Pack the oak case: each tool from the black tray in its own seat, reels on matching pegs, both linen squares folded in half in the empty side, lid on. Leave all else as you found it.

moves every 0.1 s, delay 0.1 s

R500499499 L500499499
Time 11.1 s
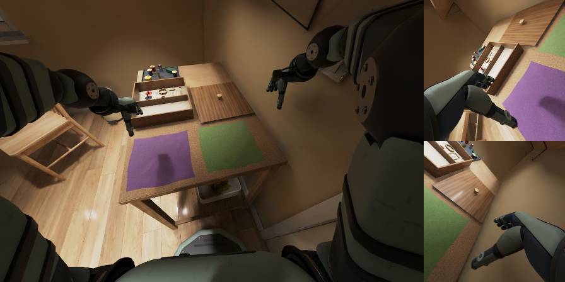C551 R552569353500600499495501600081t513490603i518589604m503590605r489590602e533507265 L438580335501600500505500400081t513510603i518411604m503411605r489410602e466505252 E497551

hold
Li501500500r500509501
Lm501500500r500536496
Li502500500m502500500r502554473
Lr502546457
Lr502523461
Lr501505479
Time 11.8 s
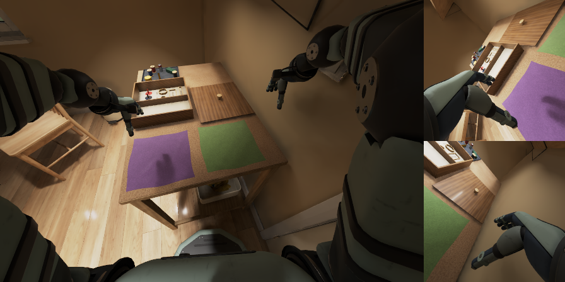C551 R552569353500600499495501600081t513490603i518589604m503590605r489590602e533507265 L438580336501600500505500400081t513510603i519411604m505411605r491462580e466505252 E497551

Lr500501493
Lr500500496
Re504499500 Lr500499496
Re509496497
Re512495495
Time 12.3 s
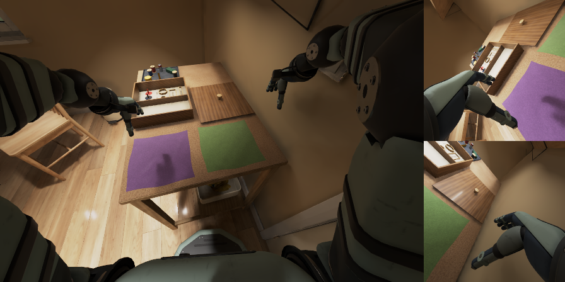C551 R552569353500600499495501600081t513490603i518589604m503590605r489590602e534506264 L438580336501600500505500400081t513511603i520411604m505411605r491467556e466505252 E497551

hold
hold
hold
hold
B499502498
B497506493
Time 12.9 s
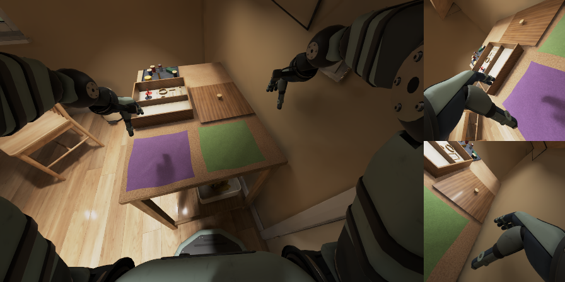C551 R552569353500600499495501600081t513490603i518589604m503590605r489590602e536506263 L438580335501600500505500400081t513511603i520411604m505411605r492466555e465505252 E497551

B494513486
B492520478
B489527471
B486534464
B484539458
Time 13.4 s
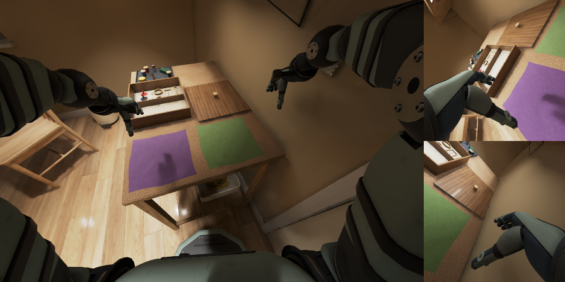C551 R552570352500600499495501600081t513490603i518589604m503590605r489590602e537506264 L438580335500600500505500400081t513511603i520411604m505411605r492466555e466505252 E497551

B483545451
B481550445
B479554441
B478559437
B477563433
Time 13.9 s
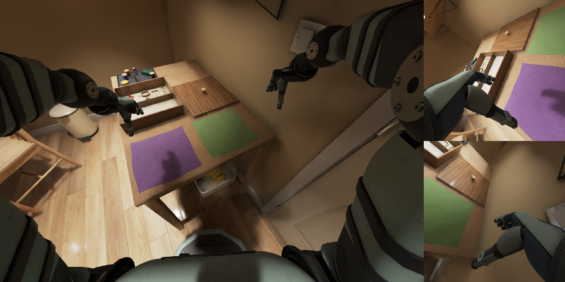C551 R552569353500600499495501600081t513490603i518589604m503590605r489590602e536506263 L438580336500600500505500400081t513511603i520411604m505411605r492466555e465505252 E497551

B476566430
B475567428
B475568426
B474569425
B475569426
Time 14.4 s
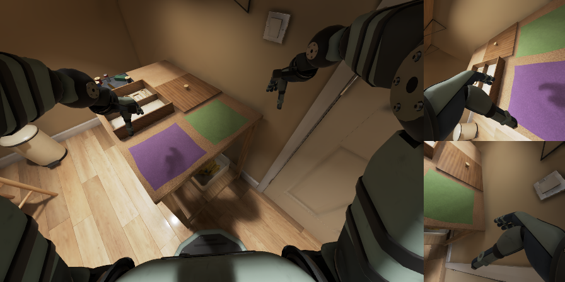C551 R552569353500600499495501600081t513490603i518589604m503590605r489590602e538506266 L438580336501600500505500400081t513511603i520411604m505411605r492466555e468505253 E497551

B475570425
B475568427
B475565430
B477563432
B478560436
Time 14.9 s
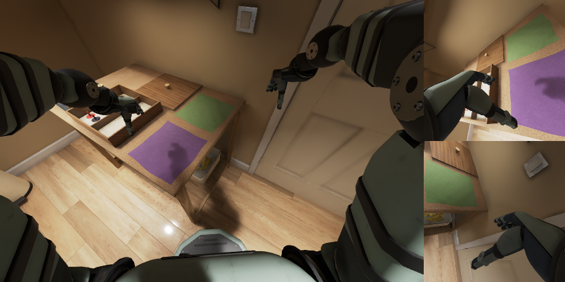C551 R552569353500600499495501600081t513490603i518589604m503590605r489590602e538506266 L438580336501600500505500400081t513511603i520411604m505411605r492466555e468505254 E497551

B479555440
B480550445
B482546450
B484541456
B486535462
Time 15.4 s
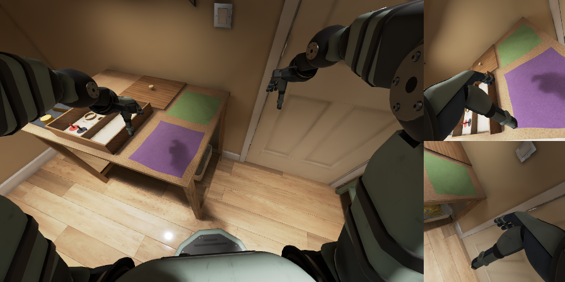C551 R552569353500600499495501600081t513490603i518589604m503590605r489590602e536506264 L438580336501600500505500400081t513511603i520411604m505411605r492466555e466505253 E497551

B488528469
B491523475
B494516483
B496509491
B499504497
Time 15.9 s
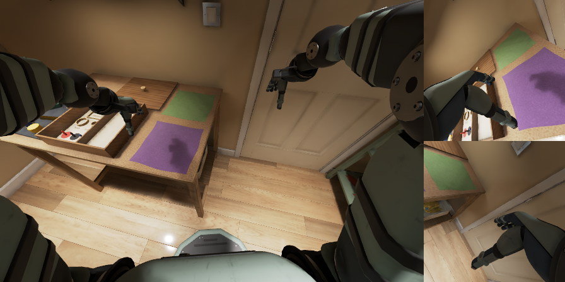C551 R552569353500600499495501600081t513490603i518589604m503590605r489590602e537506264 L438580336501600500505500400081t513511603i520411604m505411605r492466555e466505253 E497551

B501506500
B503512500
B505521500
B507529500
B508536500
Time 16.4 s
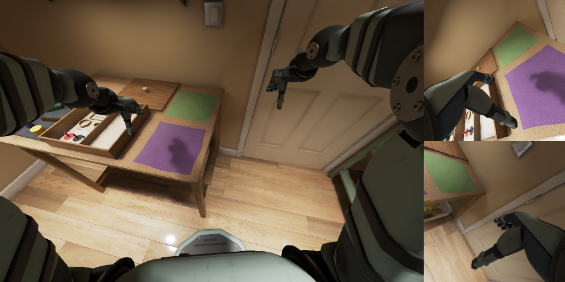C551 R552570353499600499495501600081t513490603i518589604m503590605r489590602e537506263 L438580336500600500505500400081t513511603i520411604m505411605r492466555e466505252 E497551

B510543500
B511549501
B513554501
B513558500
L499500499 B515563500
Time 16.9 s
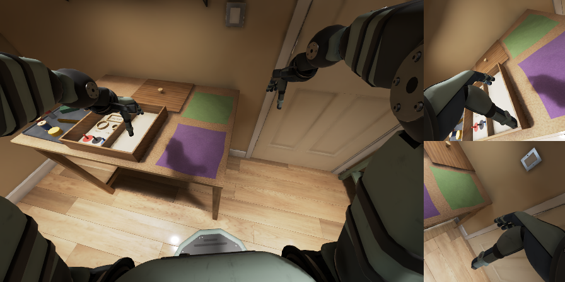C551 R552569353500600499495501600081t513490603i518589604m503590605r489590602e539506263 L438580336500600500505500400081t513511603i520411604m505411605r492466555e468505252 E497551

B515567500
B516569500
B516570500
B517571501
B517573501
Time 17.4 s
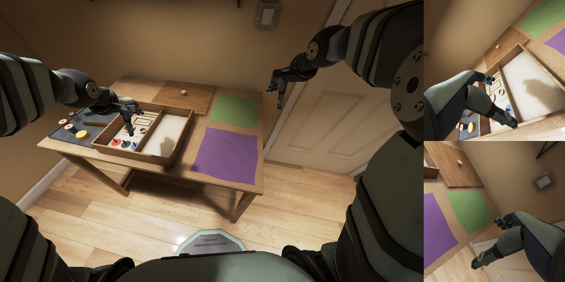C551 R552569353500600499495501600081t513490603i518589604m503590605r489590602e540506262 L438580336501600500505500400081t513511603i520411604m505411605r492466555e470505252 E497551

B516572500
B516570500
R500499498 B516567500
B515564501
B514560501
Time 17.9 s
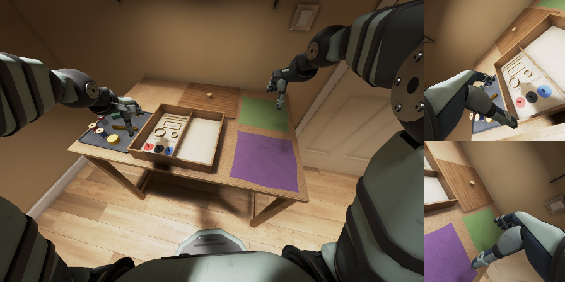C551 R552569353500600499495501600081t513490603i518589604m503590605r489590602e540506262 L438580336501600500505500400081t513511603i520411604m505411605r492466555e470505252 E497551

B513556500
B511551500
B510545500
B509538500
B507531500
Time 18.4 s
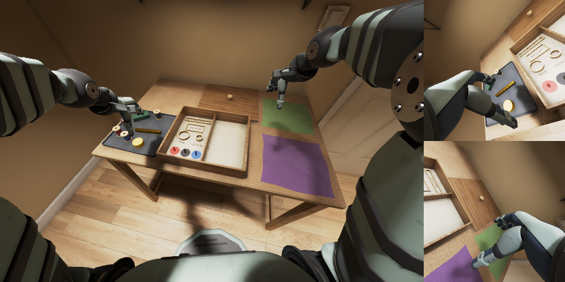C551 R553569352500600499495501600081t513490603i518589604m503590605r489590602e539506263 L438580335501600500505500400081t513511603i520411604m505411605r492466555e468505252 E497551

B505524500
B504516500
B502509500
hold
hold
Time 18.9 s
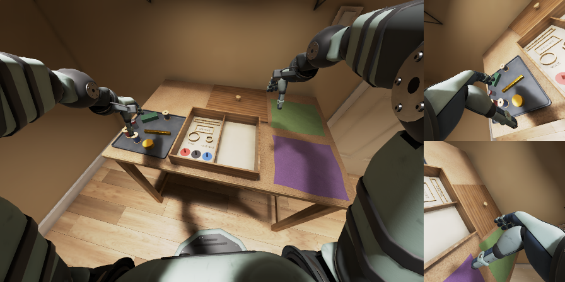C551 R553569352500600499495501600081t513490603i518589604m503590605r489590602e537506263 L439580335501600500505500400081t513511603i520411604m505411605r492466555e467505252 E497551

hold
hold
hold
R499499499 L499499499
R500494499e500495501 L500494499e500495501
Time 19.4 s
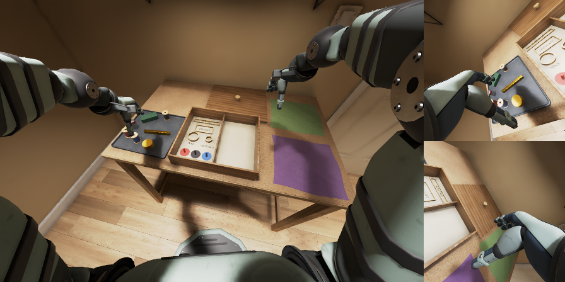C551 R552569353500600499495501600081t513490603i518589604m503590605r489590602e536506263 L438580336501600500505500400081t513511603i520411604m505411605r492466555e466505252 E497551

R501486499e500487501 L501486499e500487501
R500478498e501480501 L500479499e500480501
R500474498e501478500 L500474498e499478500
R500473499e501478501 L500473499e499478499
R500476499e501479501 L500476499e499479501
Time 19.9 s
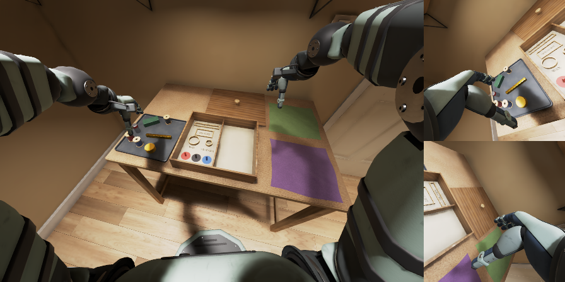C551 R552568352500600499495501600081t513490603i518589604m503590605r489590602e536507263 L438579335501600500505500400081t513511603i520411604m505411605r492466555e466506252 E497551

R500479499e501479502 L500479499e500479502
R500484499e499480503 L500484499e500480504
R500491499e499487504 L500491499e500487504
L500498499
hold
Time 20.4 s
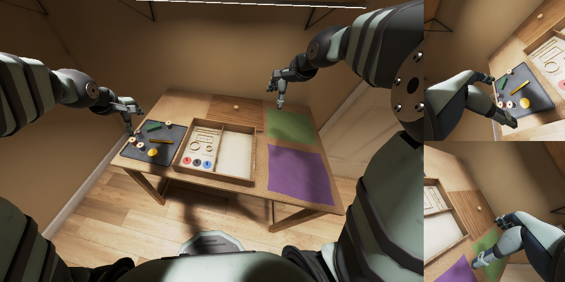C551 R552570353500600499495501600081t513490603i518589604m503590605r489590602e536506263 L438580336501600500505500400081t513511603i520411604m505411605r492466555e466505252 E497551

hold
hold
L500508505500501500500t500499500i500504501m500501500
L499520513500503500500t500495501i500507501m500505500
L499532523500504500500t500492501i500510501m500508500e480507531
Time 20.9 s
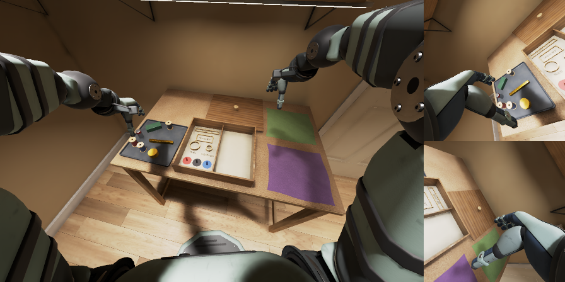C551 R552569353500600499495501600081t513490603i518589604m503590605r489590602e536506263 L438583337501600500504500400081t513510603i520413605m505411605r492466555e465505254 E497551

L498541529500505500500t500490501i500511500m500511500e477512539
L498544531501505500500t500489500i500511500m500511500e481519544
L499545530501505501500t500489500i500511500m500511500e485524545
L500544530501506501500t500489500i500511500m500511500e485528543
L499544529500506500500t500489500i500511500m500511500e485532541
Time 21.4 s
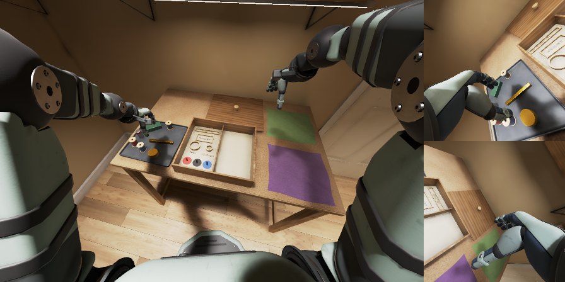C551 R552569352500600499495501600081t513490603i518589604m503590605r489590602e536506263 L438605352500600500495500400054t513495604i520430606m505426605r492466555e456513273 E497551

L499545523500504500500t500488500i500511500m500512500
L499544515501502500500t500489500i500505500m500512500
L500536507501501500500t500491500i500505500m500505500
L500526501t500497500m500505500
L501514499i500501500m500501500
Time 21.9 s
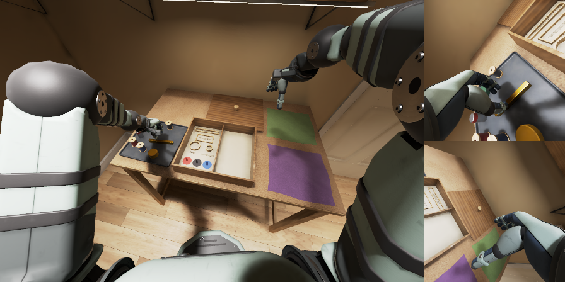C551 R552569352500600499495501600081t513490603i518589604m503590605r489590602e536506262 L437627362500600500490500401026t513480605i520442606m505441605r492466555e450528290 E497551

Lt500493499i500505499m500506499
Lt500499500i500501500m500501500
Lt500496499i500503499m500502499
Lt500502500i500498500m500498500
hold
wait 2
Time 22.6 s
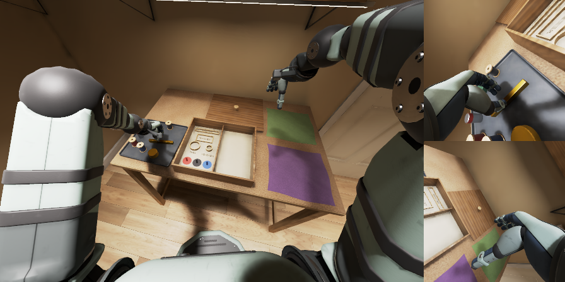C551 R552569352500600499495501600081t513490603i518589604m503590605r489590602e536506262 L437629362500600500490500401022t513478604i520444605m505443605r492466555e450530292 E497551

hold
hold
L500498498
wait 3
L499506500500501500500
L498513500500502500500
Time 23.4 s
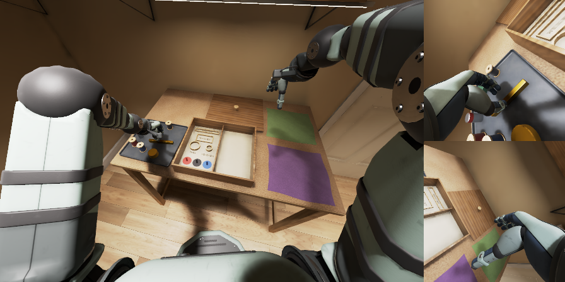C551 R552569352500600499495501600081t513490603i518589604m503590605r489590602e536506263 L437629362500600500490500401022t513478604i520443605m505443605r492466555e450530292 E497551

L498516500
L499515499
L500513499
L500511499
L500507499
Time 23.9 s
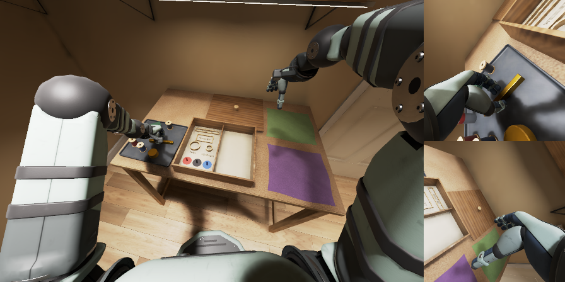C551 R552569352500600499495501600081t513490603i518589604m503590605r489590602e536506262 L437636362500600500488500401022t513478604i520443605m505443605r492466555e448535295 E497551

hold
hold
Lt500499500i500501500m500501500
Lt500496500i500504500m500504500
hold
Lt500496500i500504500m500504500
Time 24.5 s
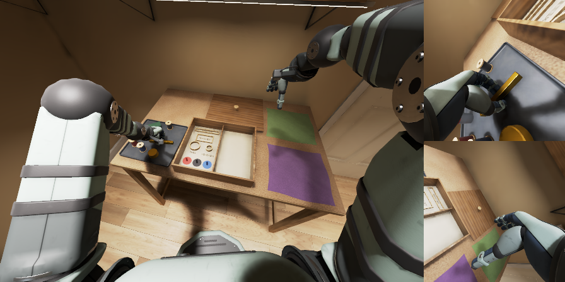C551 R552569352500600499495501600081t513490603i518589604m503590605r489590602e536506262 L437638362500600500488500401021t513477604i520444605m505444605r492466555e448536296 E497551

Lt500497500i500499500m500499500
Lt500497500i500499500m500499500
Lt500497500
Lt500497500
Lt500497500
Lt500497500
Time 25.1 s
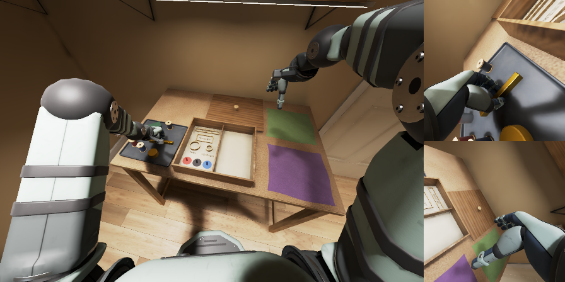C551 R552569352500600499495501600081t513490603i518589604m503590605r489590602e536506262 L437638362500600500488500401013t513471604i520446605m505446605r492466555e448536296 E497551

Lt500497500
Lt500497500
Lt500499500i500501500m500501500
Lt501492497i499505499m500505499r500500499
Lt501485494i499508498m500508497r500500497
Lt502482492i499509497m500509496
L500497499i499509497m499509496
